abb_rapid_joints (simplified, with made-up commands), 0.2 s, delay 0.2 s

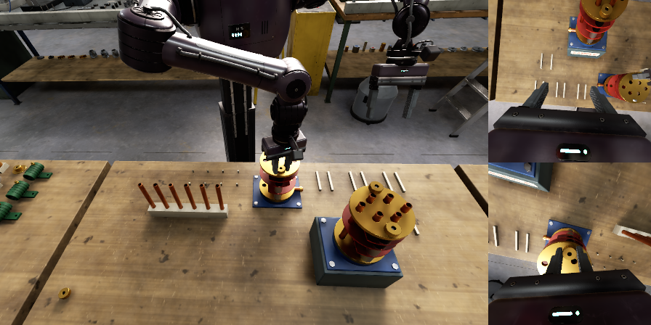R joints 94 12 -110 93 -71 3 -9, 446 -7 198, 0 0 -100, -1 -100 0, 27. L joints 122 73 -115 123 -70 -1 -60, 478 271 348, 37 -13 -92, -34 -94 0, 82. Torso joints 917. Base. Camera 855 -224 736, -65 16 -75, 29 96 -4
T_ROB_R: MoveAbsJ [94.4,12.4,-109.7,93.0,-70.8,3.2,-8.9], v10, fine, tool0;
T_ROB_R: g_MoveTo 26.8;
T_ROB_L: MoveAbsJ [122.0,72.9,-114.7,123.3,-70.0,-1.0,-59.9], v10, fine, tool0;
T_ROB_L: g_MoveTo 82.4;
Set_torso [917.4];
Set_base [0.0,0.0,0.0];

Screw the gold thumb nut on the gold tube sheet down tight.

T_ROB_R: MoveAbsJ [94.6,11.9,-110.0,92.9,-70.7,3.3,44.8], v10, fine, tool0;
T_ROB_R: g_MoveTo 0.4;
T_ROB_L: MoveAbsJ [122.0,72.9,-114.7,123.2,-70.0,-0.9,-60.0], v10, fine, tool0;
Set_base [-0.1,-0.1,0.0];
